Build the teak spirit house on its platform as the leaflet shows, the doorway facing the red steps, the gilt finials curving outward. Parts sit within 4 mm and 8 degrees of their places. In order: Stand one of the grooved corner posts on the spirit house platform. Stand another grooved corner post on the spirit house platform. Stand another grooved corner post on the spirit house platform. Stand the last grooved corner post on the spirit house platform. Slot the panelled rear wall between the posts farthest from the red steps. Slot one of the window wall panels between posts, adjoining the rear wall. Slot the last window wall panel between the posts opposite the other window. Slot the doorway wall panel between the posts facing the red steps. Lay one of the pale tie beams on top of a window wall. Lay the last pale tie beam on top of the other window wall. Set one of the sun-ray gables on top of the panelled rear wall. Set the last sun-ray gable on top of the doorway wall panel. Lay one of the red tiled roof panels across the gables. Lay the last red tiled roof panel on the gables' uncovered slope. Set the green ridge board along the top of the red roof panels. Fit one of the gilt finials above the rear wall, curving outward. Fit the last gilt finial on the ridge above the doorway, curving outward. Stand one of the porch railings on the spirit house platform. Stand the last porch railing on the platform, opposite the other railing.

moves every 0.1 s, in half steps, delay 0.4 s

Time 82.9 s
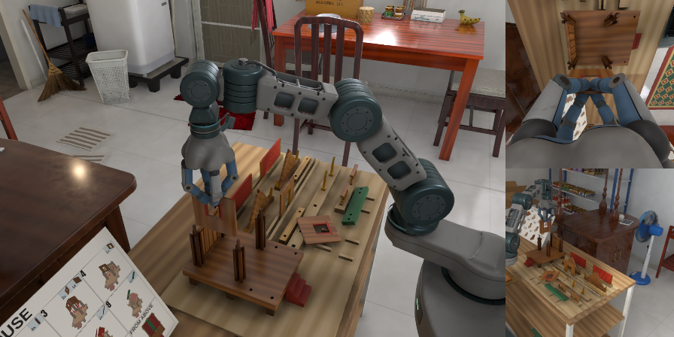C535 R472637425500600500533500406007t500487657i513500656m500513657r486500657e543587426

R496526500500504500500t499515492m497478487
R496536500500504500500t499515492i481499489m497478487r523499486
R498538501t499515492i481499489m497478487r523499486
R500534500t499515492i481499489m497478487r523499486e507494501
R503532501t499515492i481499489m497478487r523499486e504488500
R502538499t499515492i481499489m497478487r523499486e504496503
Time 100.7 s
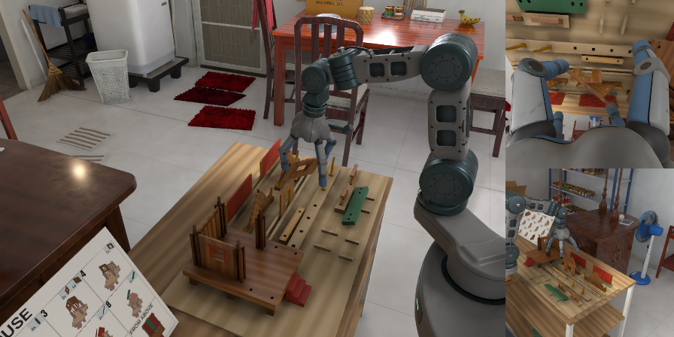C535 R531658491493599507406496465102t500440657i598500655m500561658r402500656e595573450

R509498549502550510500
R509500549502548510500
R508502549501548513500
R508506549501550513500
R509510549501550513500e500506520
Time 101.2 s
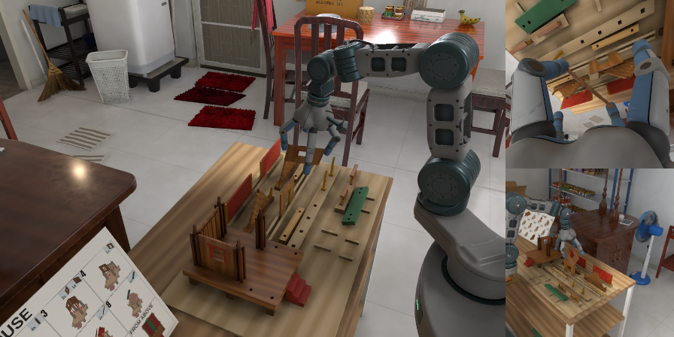C535 R533656504489598513402487512102t500440657i598500655m500561658r402500656e595573452

R508512545500548513500
R509514542498548514500
R506518541498550514500
R506522537497548517500
R507524534495546518500
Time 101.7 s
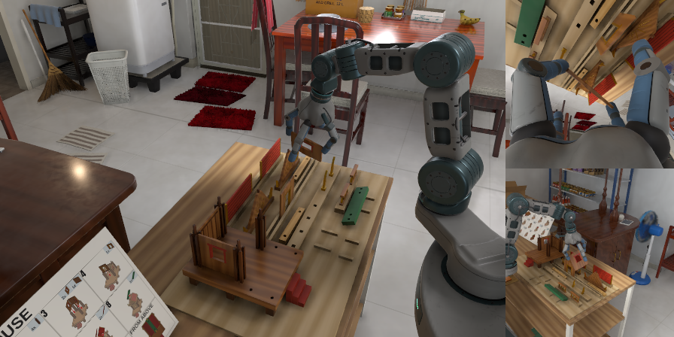C535 R535658517486597520420477555102t500440657i598500656m500561658r402500656e595574456

R508524532491544519500
R506524528490544520500
R505526524488542521500
R506526522486540522500
R505528520486538522500
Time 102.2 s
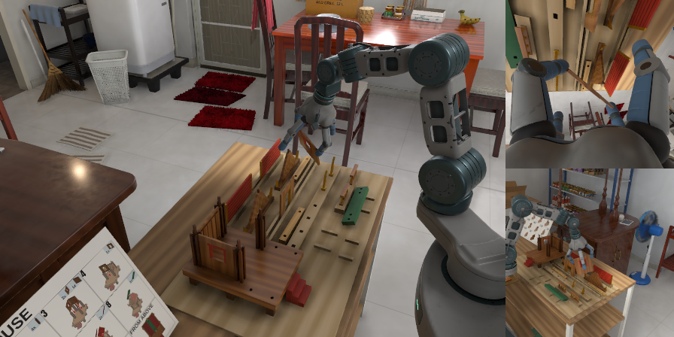C535 R537663528481595523456471585102t500440657i598500656m500561658r402500656e594576461

R505530520486538522500
R504532518483540521500
R505534515481540520500
R504536514481540520500
R503538512482538517500
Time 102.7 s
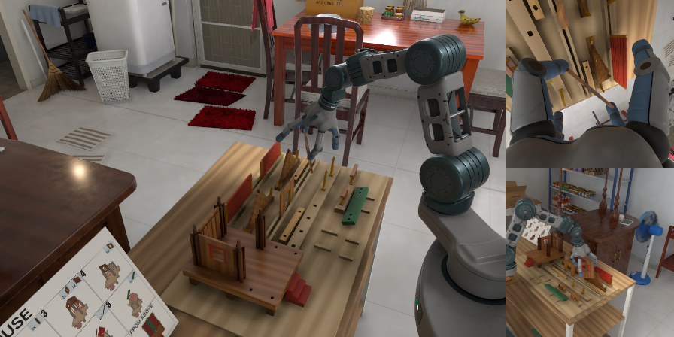C535 R538671534471593521497477597102t500440657i598500656m500561658r402500656e595578467

R502534508485532511500
R501528506490522507500
R499516503495510504500
hold
hold
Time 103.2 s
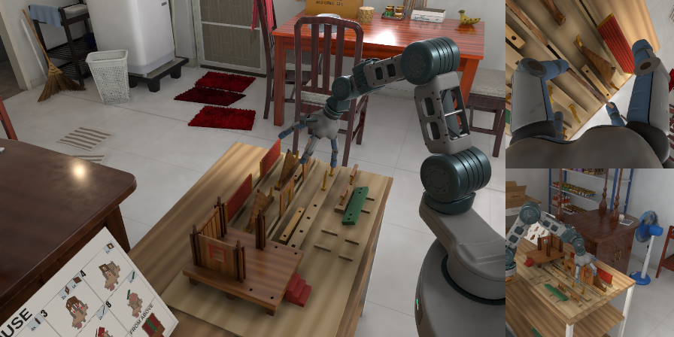C535 R539680538463591517536497593102t500440657i598500656m500561658r402500656e595582475

hold
R500508500500502500500
R498516501
R498520501
R500522500
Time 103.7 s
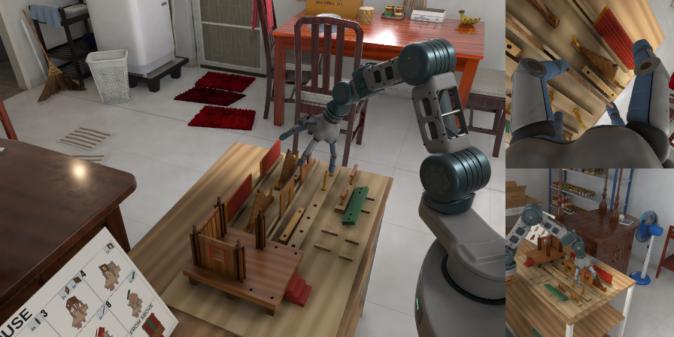C535 R539683538461591517542501591102t500440657i598500656m500561658r402500656e595583477

R502526499
R500524500
hold
hold
hold
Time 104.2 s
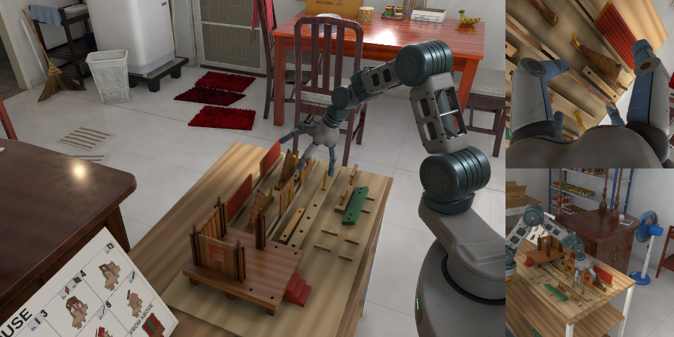C535 R539687538461591518543501590102t500440657i598500656m500561657r402500656e594585478

R502490499
R500476500
R500468500
R500470500
R500482500
